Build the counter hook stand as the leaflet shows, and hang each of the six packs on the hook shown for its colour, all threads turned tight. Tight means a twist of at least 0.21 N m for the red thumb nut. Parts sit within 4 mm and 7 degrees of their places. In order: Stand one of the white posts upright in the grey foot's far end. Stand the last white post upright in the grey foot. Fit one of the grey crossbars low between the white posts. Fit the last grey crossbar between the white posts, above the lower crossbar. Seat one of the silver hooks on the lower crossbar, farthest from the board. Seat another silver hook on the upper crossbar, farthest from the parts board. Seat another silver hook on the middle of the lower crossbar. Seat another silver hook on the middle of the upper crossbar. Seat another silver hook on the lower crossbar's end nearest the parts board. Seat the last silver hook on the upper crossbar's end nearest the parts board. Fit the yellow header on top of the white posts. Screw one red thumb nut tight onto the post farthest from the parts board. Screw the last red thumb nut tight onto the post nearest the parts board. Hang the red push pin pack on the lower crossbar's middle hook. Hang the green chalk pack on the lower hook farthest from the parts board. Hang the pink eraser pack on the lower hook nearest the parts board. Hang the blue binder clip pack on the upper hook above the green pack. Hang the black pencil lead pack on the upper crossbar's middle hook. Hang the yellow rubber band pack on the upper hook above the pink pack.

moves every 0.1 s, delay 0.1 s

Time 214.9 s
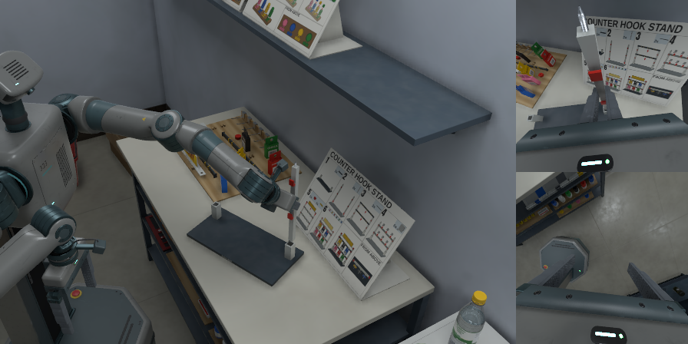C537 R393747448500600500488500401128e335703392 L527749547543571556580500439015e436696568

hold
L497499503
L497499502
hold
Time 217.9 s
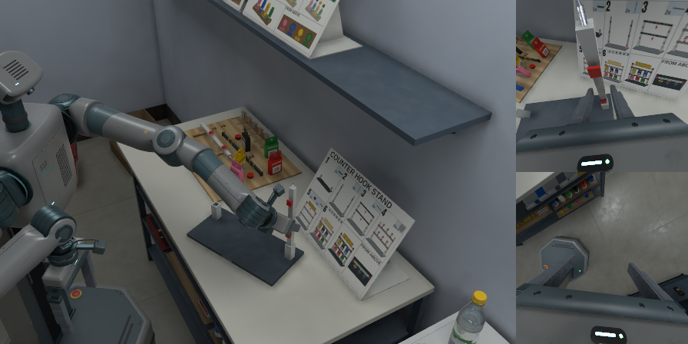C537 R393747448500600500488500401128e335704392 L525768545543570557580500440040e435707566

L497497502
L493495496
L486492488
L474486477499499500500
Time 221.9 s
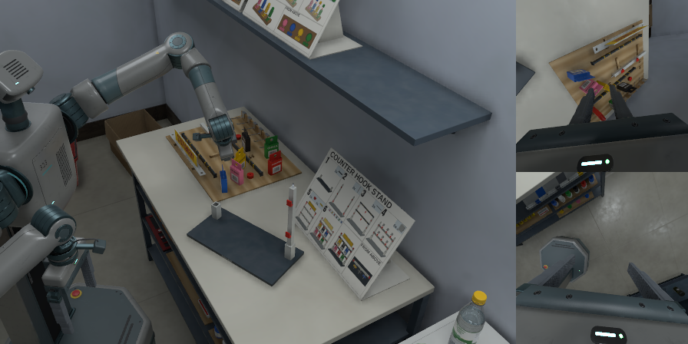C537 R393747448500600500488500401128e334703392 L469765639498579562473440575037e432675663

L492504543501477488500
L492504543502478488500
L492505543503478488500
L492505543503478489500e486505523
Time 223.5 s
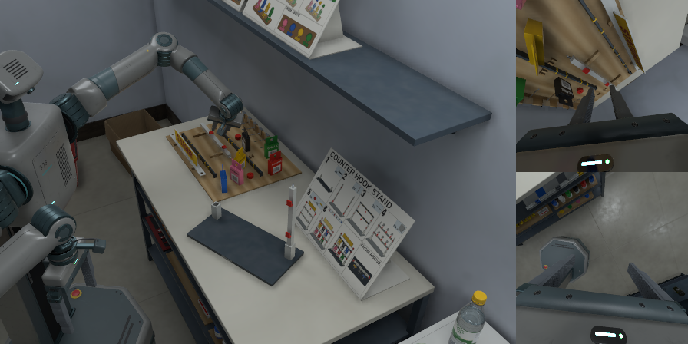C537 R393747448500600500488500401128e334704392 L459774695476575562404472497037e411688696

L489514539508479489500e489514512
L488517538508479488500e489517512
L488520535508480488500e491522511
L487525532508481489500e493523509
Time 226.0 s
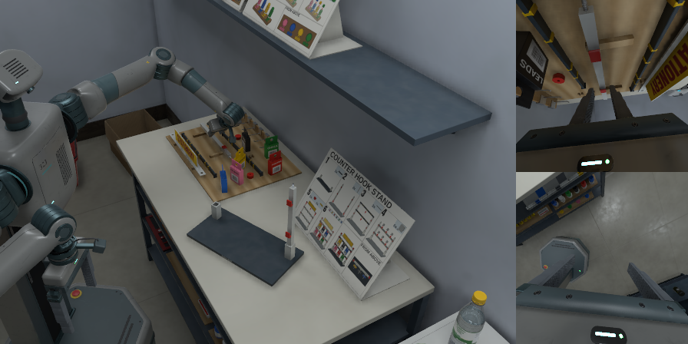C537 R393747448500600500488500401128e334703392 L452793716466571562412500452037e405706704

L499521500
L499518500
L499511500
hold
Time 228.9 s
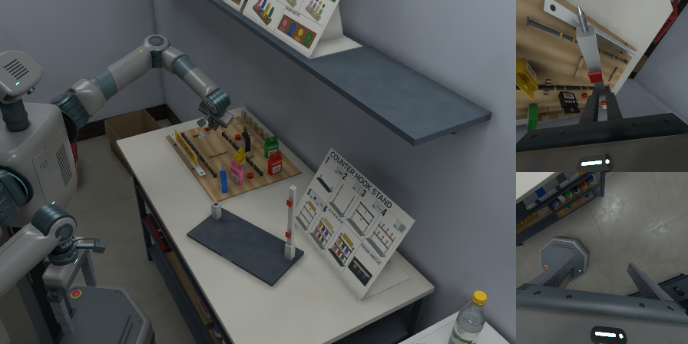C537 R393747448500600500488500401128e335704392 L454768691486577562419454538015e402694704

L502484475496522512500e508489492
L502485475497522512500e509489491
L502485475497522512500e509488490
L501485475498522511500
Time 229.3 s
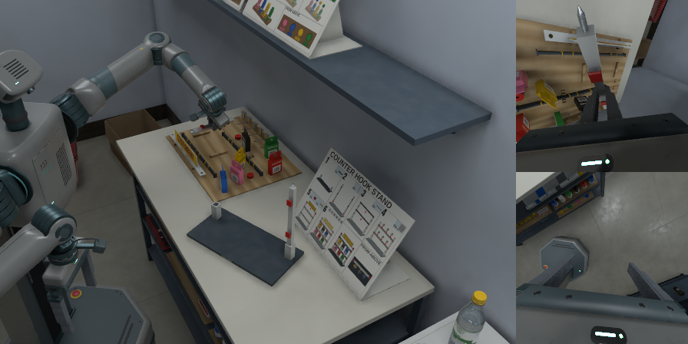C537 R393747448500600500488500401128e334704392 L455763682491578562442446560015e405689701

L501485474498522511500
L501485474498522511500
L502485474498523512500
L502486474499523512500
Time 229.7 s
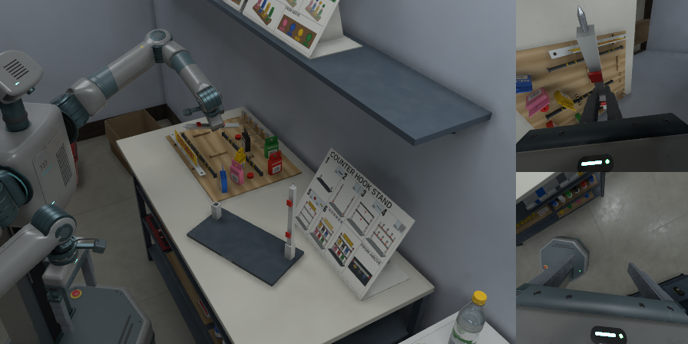C537 R393747448500600500488500401128e334704392 L455759674497579562463442572015e407686699

L502486474499523512500
L502487474500522511500
L502487474500523511500e511486485
L502487473501523511500
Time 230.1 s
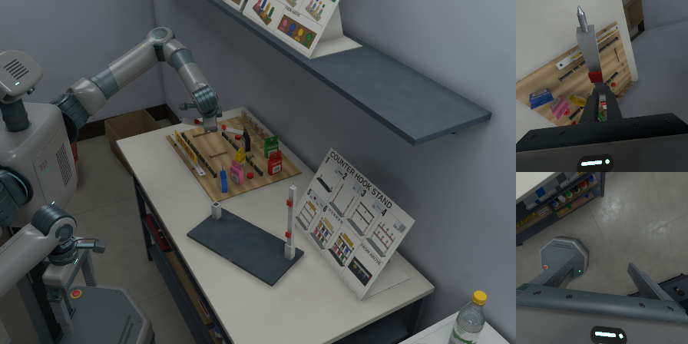C537 R393747448500600500488500401128e334704392 L456754665502579561491439579015e410683695

L502487473501523511500
L502488473501522511500
L502488473501522511500
L502488473502522511500e512484479
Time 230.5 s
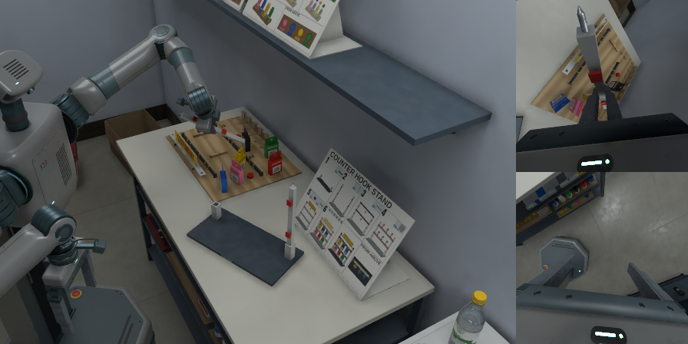C537 R393747448500600500488500401128e334704392 L458751656508579561520439577015e414678690

L502489473503523511500e510475476
L502489473503523511500e510475475
L501489473503523511500e510480475
L501489473503522511500
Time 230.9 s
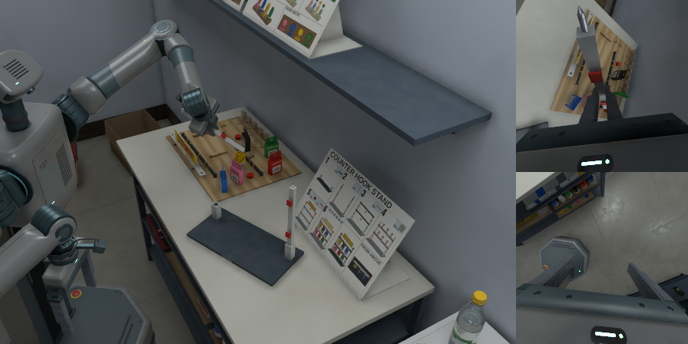C537 R393747448500600500488500401128e334704392 L459747647514579560547441566015e417672683

L502490473504523511500
L502491472504523511500
L502491472505523511500
L502491472505522511500
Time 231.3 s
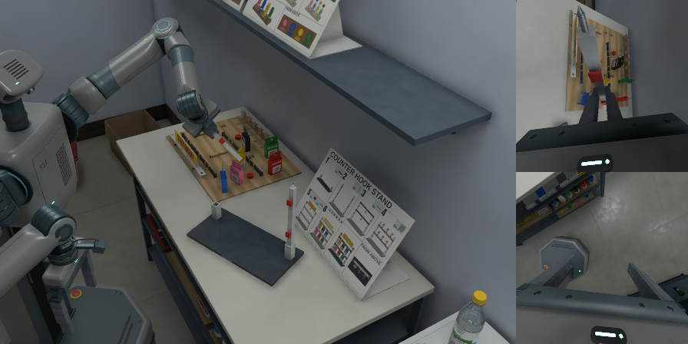C537 R393747448500600500488500401128e334704392 L460744638520578559569446548015e421667676

L502492472506522511500
L502493472506522511500e510489475
L501493472506522510500e508483470
L501493472506522510500e504477468
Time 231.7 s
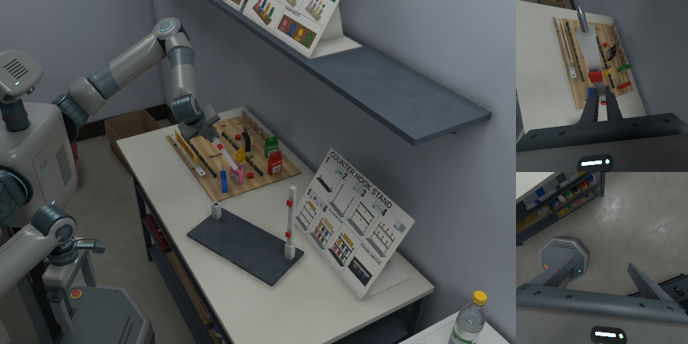C537 R393747448500600500488500401128e334704392 L461742628525577559585454524015e424664668

L501494472507522510500e505480468
L501495471507522511500e507487469
L501496472508522511500e508492471
L501497471508522510500
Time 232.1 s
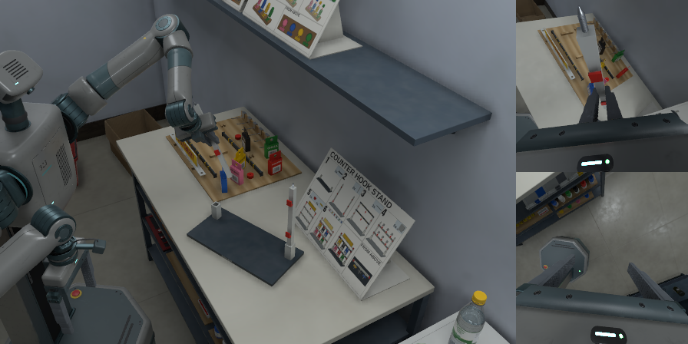C537 R392747448500600500488500401128e334704392 L461740617531575558594466495015e427657656

L501498472508522510500
L501500472509522510500
L501501472509521510500
L501504472510521510500
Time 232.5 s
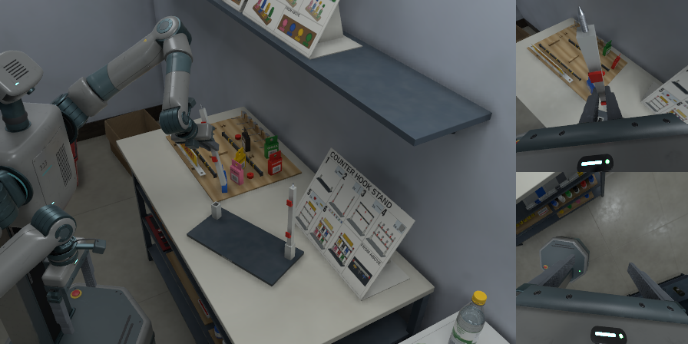C537 R393747448500600500488500401128e334704392 L462740609536574557593477471015e429656649

L500506472510521510500
L500513473510521510500
L500518474509519509500
L500522481507515507500
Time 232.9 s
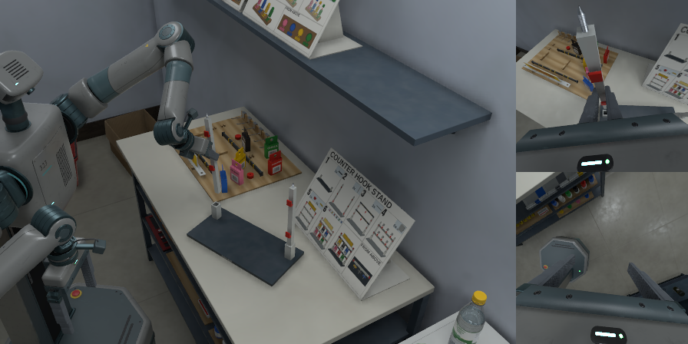C537 R393747448500600500488500401128e334704392 L462743599541571557585492448015e432657639

L499521488505509504500
L499515495
Le503503493
hold
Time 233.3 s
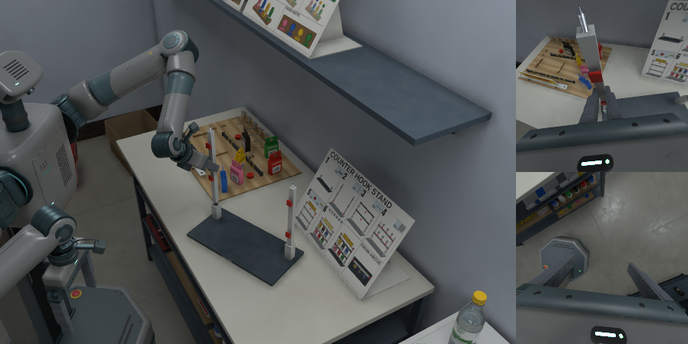C537 R393747448500600500488500401128e335704392 L463750595544570556579500439015e436661632

L499499501
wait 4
L499499502
hold
hold
L499502501
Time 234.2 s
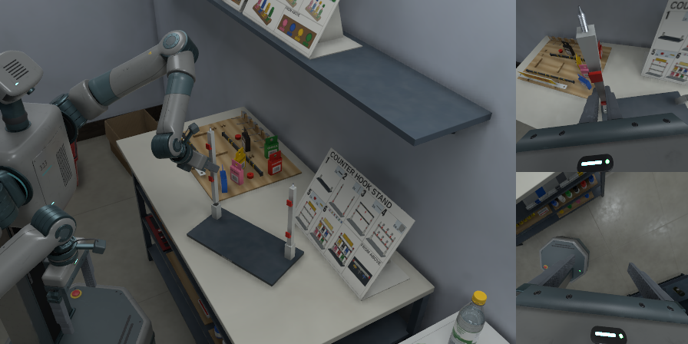C537 R393747448500600500488500401128e334704392 L463750595544570556579500439015e436661631

L498506501500499499500
L498510501
L498512501
L499518501
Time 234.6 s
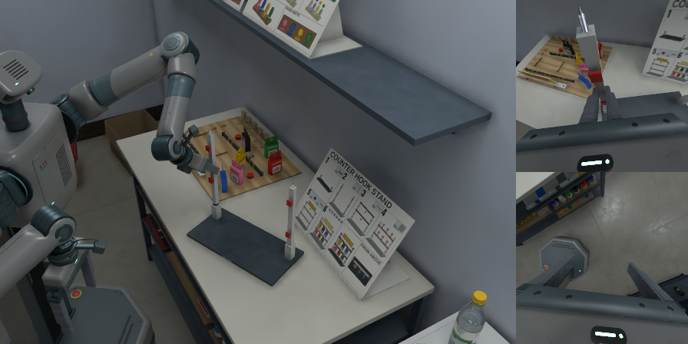C537 R393747448500600500488500401128e334704392 L462753595544570557580499440015e437663630

L499524501
L499529501
L499530501
L499528501
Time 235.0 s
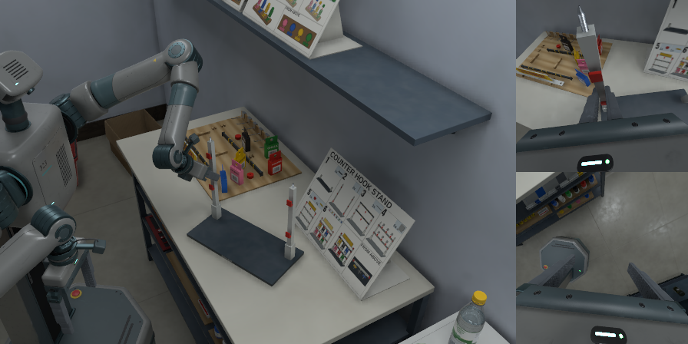C537 R393747448500600500488500401128e334704392 L462760595544570557580499440015e439667629

L499524501
L499516501
hold
hold
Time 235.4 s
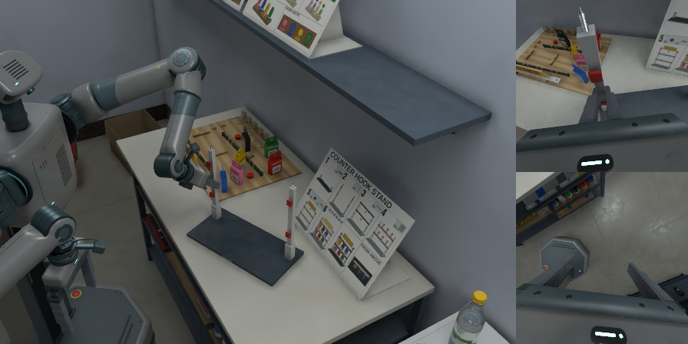C537 R393747448500600500488500401128e334704392 L463768595544570556579499439015e442673627

hold
L499500501
L499500501500500500525
hold
L499499501
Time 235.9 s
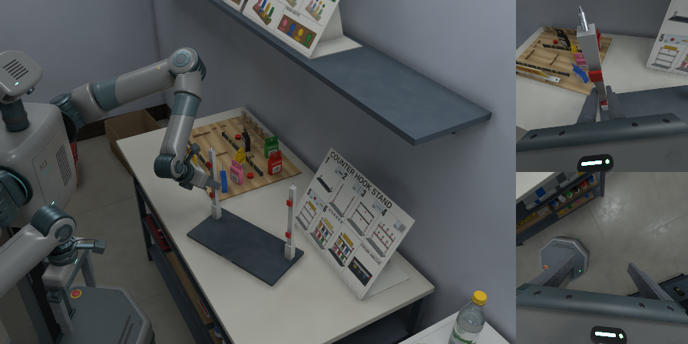C537 R393747448500600500488500401128e334704392 L463768595544570556580499439036e442674627

hold
L498498500
L494496494
L487492487
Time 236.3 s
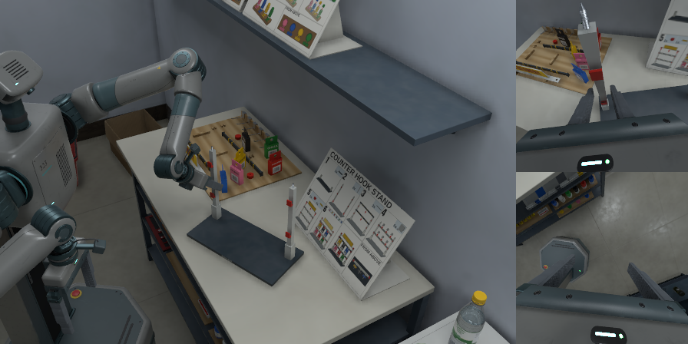C537 R393747448500600500488500401128e334704392 L462768595544570557580499439040e442674627

L477486475499499500500e498490474
L467480470498498500500e496485470
L460478485493495499500e493482491
L458480508487492498497e491482523
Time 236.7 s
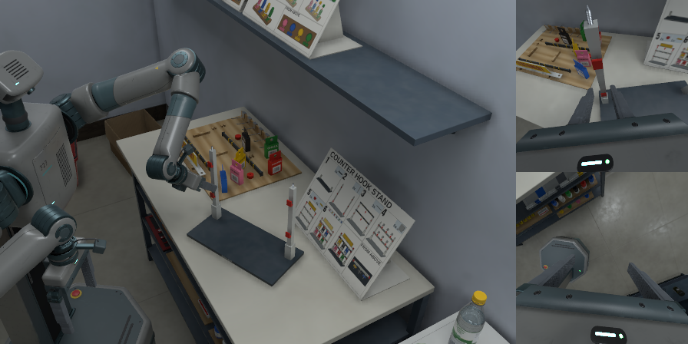C537 R393747448500600500488500401128e334704392 L456764588543570556580499440040e441671620

L466487536483490498500
L477495554480488498500
L487501563479486498500
L494506565479485499496
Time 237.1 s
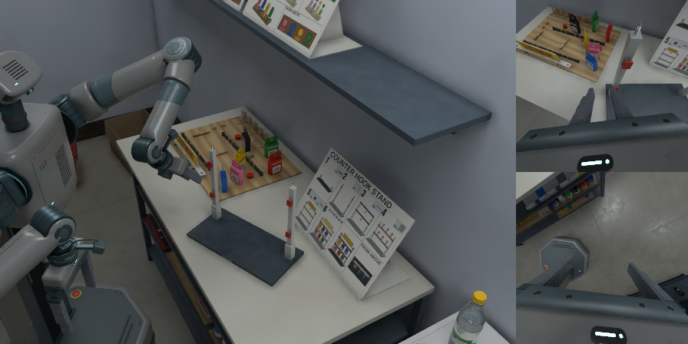C537 R393747448500600500488500401128e335703392 L445759597540579546586485451037e436666643

L498508564480485499500e460518610
L501510564481485500500
L503511563481484500500
L504513564481484501496
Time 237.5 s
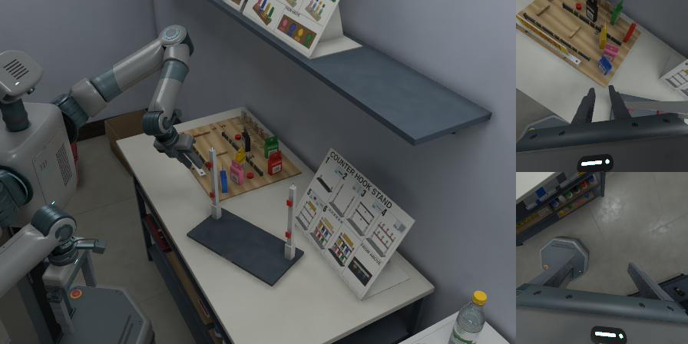C537 R393747448500600500488500401128e334704392 L444762616535587534592476468033e426671671

L506514564481484501500
L506515563481484502500e423544577
L507516562482483502500
L506518561483483503496
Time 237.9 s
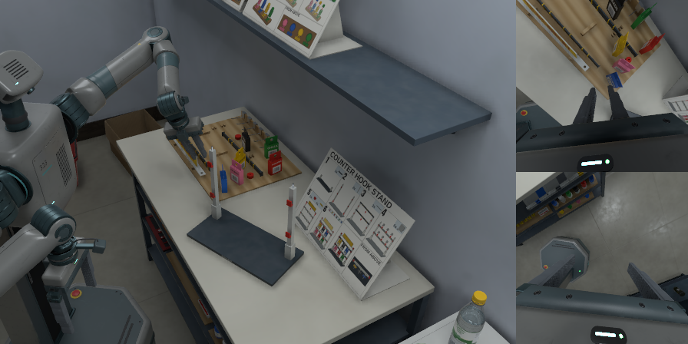C537 R393747448500600500488500401128e334704392 L447767639527595518596474495029e396689707

L505520561483483504500
L504521561483483505500
L501523560483483505500
L498525559484483505495
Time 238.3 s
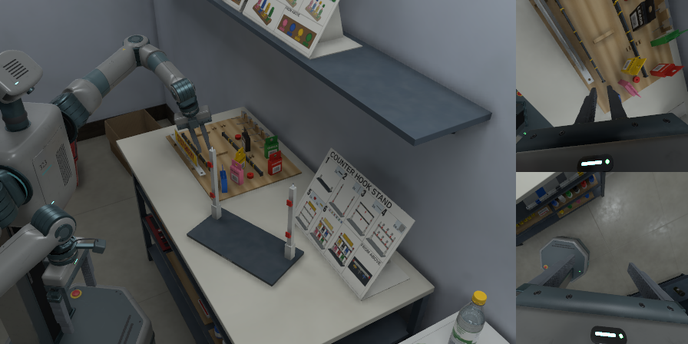C537 R393747448500600500488500401128e334704392 L448773657520598505597479515025e379700717

L493530556484483506500
L488534551485483507500
L482537541487485507500
L479538530490488505500
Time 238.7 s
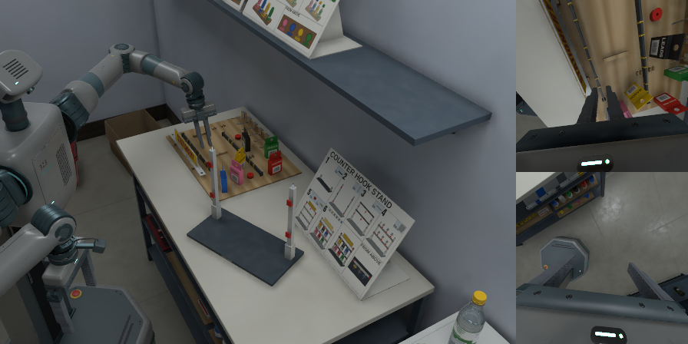C537 R393747448500600500488500401128e334704392 L447783675514598489592491537020e363710723

L482534517494492503500
L487526508
L493516503499498501500
hold
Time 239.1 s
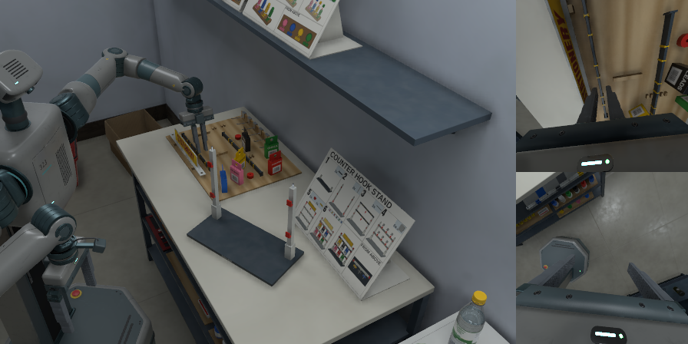C537 R392747449500600500488500401128e335704392 L441794683510598481588500547020e355714724

hold
hold
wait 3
L500498498
hold
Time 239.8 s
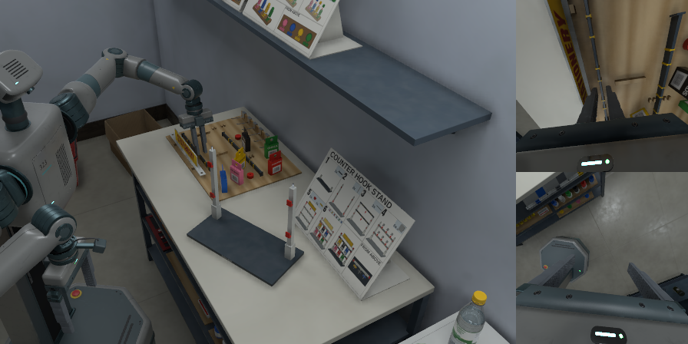C537 R393747448500600500488500401128e335704392 L441796684510598481588500548020e355714724

hold
L499499499
hold
hold
L498506498
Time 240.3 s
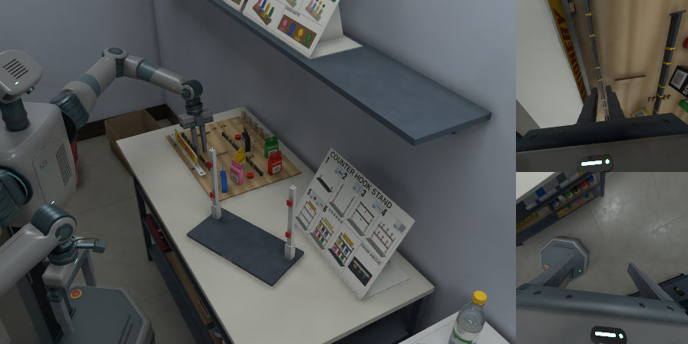C537 R393747448500600500488500401128e335704392 L441796683510598481588500548020e355714724

L498513497
L498518497
L499519499
L499514500
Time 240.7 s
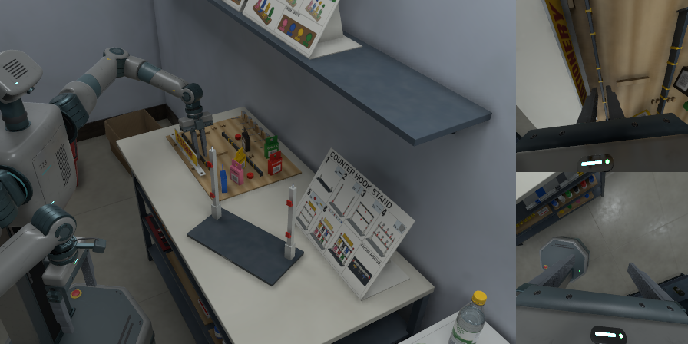C537 R393747448500600500488500401128e335704392 L441800682510598481588500548020e356714724

hold
L499502500
L499500500501500499480
hold
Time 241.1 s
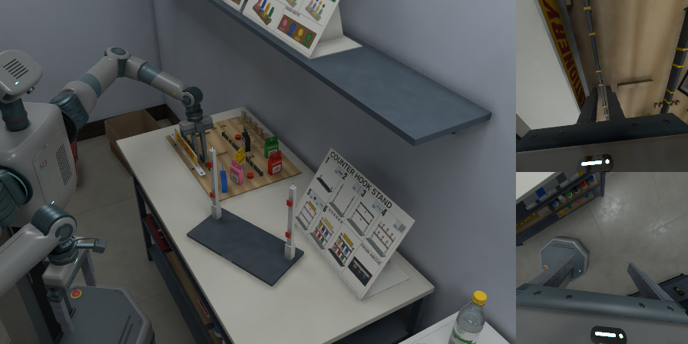C537 R393747448500600500488500401128e335704392 L441803682510598481588500548012e357714724

hold
hold
L499497499
L499490499
L499478499
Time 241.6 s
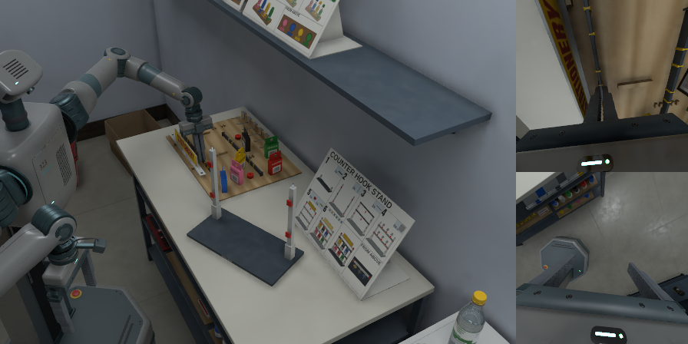C537 R393747448500600500488500401128e335704392 L440803682511598482588499548005e357714724

L498461498
L496447494500499500500
L493437488
L490434481500498501500
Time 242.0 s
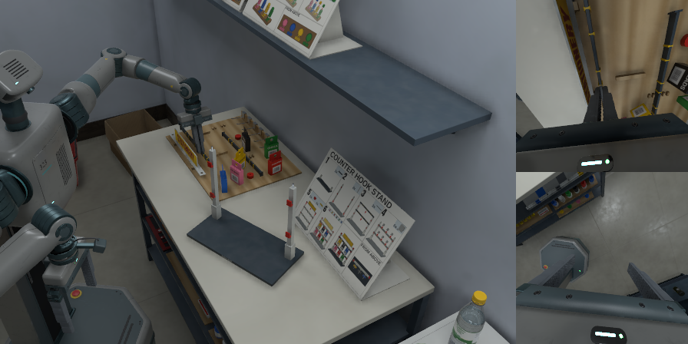C537 R393747449500600500488500401128e335704392 L440791681511598482587499549005e354714724

L487435472500496501500
L485439465500495501500
L483443458500495501500
L482448453500496501500
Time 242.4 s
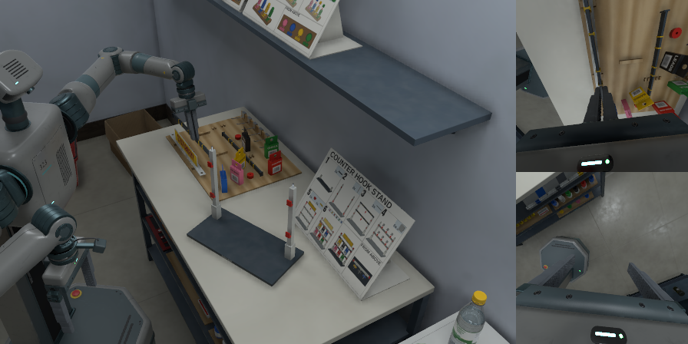C537 R393747448500600500488500401128e335704392 L436770672512598483585499553005e354713724

L483453447500496500500
L483458442500495500500
L484464438499495500500
L486468435499495501500e545467487
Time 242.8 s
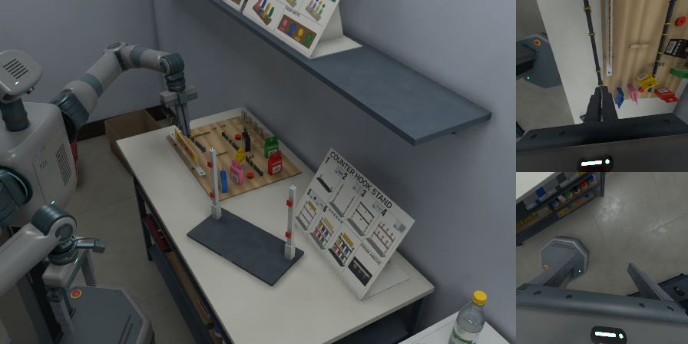C537 R393747448500600500488500401128e335704392 L431755655513598484582499557005e361708723

L488473433499495501500e552461481
L491478431500495501500
L494483429500495500500
L498488428499495500500
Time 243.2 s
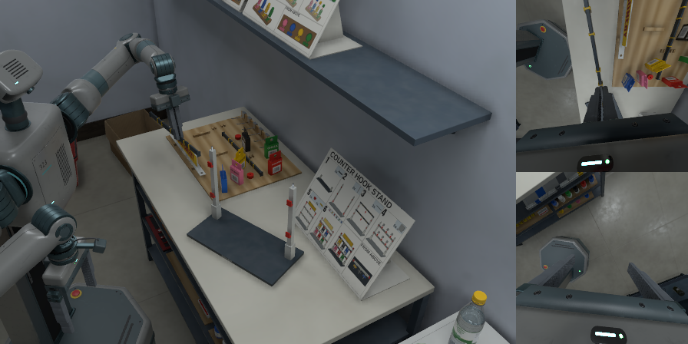C537 R393747448500600500488500401128e335703392 L428746633513598485578499562005e377697718

L502492427499495500500
L506496427499496501500e566459448
L511501427499496500500e565463441
L517505429499495500500e562469437
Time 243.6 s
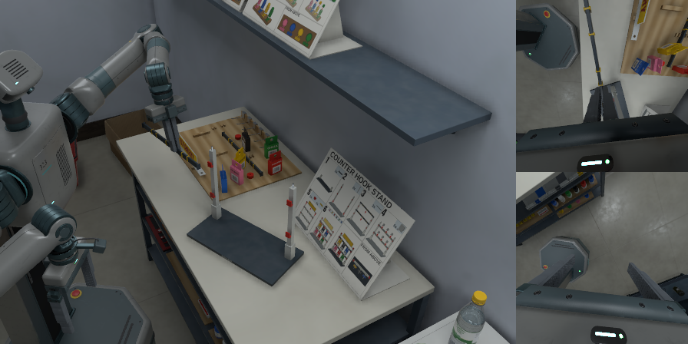C537 R393747448500600500488500401128e335704392 L430744607514598486574499567005e404680700

L522509431499495500500e558478435
L527512434499495500500e554486434
L532515437499495500500e548492437
L538517441499495499500
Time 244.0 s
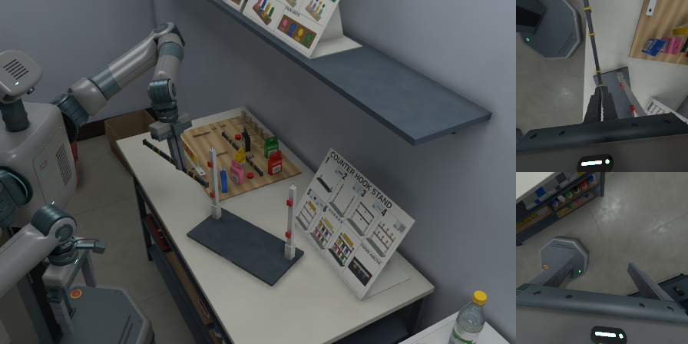C537 R393747448500600500488500401128e335704392 L437747587515598486571499571005e418674684

L543519446499495499500
L548521450499495499500
L552523456499495499500
L556523461499494499500e526517454
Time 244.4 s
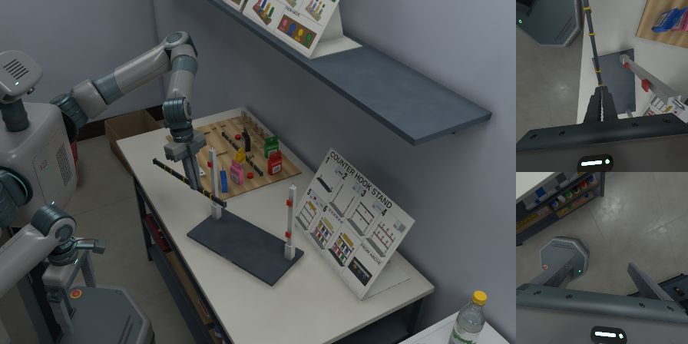C537 R393747448500600500488500401128e334704392 L454754568515598487566500575005e434676660

L559524467499494499500e522517458
L562524472499495499500
L565524479499496499500
L566522485
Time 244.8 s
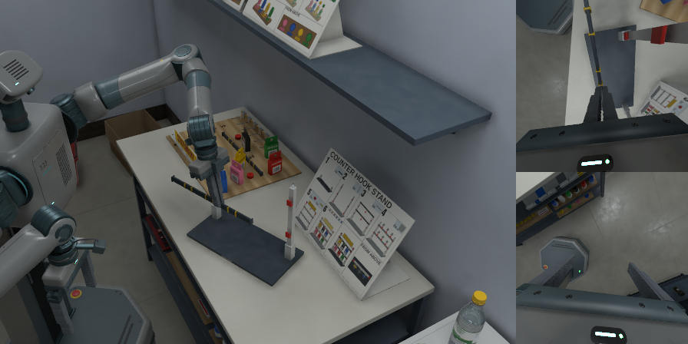C537 R393747448500600500488500401128e334704392 L474762558516598487561500579005e441682647

L563520494
L557517500
L544512505
L531507508
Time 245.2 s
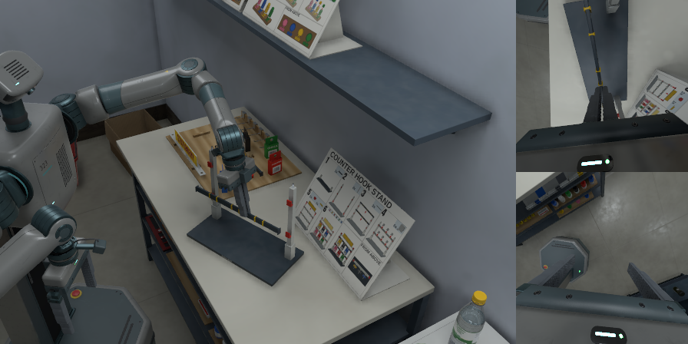C537 R393747448500600500488500401128e334704392 L491768556516598487561501580005e444688642

L517503507
hold
hold
hold
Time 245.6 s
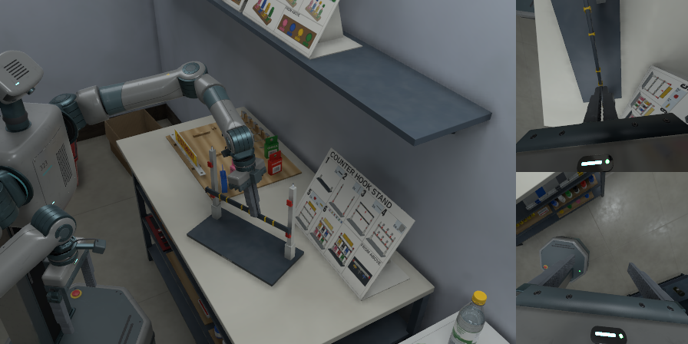C537 R393747448500600500488500401128e334704392 L497769558517598487561500580005e444691640

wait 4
L499499502
hold
hold
L501499503500499500500
L503499505
L505499506500498500500
